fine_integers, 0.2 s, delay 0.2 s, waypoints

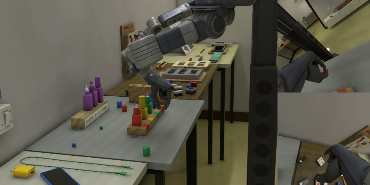R 539 -371 171, 0 1 -100, 88 -48 0, 47, tips 15 4 124, 15 89 125, 6 43 74, -10 40 66, -22 39 60. L 265 189 113, 0 0 -100, 98 17 0, 1, tips 15 -36 125, 15 -60 126, 7 -44 66, -10 -41 59, -21 -41 54. Base. Camera -116 1641 576, 30 -92 -26, -95 -30 -4
53898,-37083,17053,-26981,-16036,-94,4695,1519,436,12404,1477,8927,12527,643,4335,7440,-970,3994,6618,-2158,3875,5969,26545,18855,11285,-20171,-24061,-6,140,1484,-3577,12480,1550,-6031,12554,671,-4405,6644,-968,-4089,5950,-2127,-4065,5363,0,0,0

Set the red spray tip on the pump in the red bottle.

53922,-37153,17028,-26957,-16094,-32,4654,1493,520,12429,1484,8921,12488,643,4376,7370,-997,4003,6576,-2138,3873,5969,31364,19421,15076,-5557,-30916,-27,0,1568,-4300,12290,1649,-5329,12358,662,-4398,6624,-980,-4110,5934,-2090,-4062,5350,28,-1,2
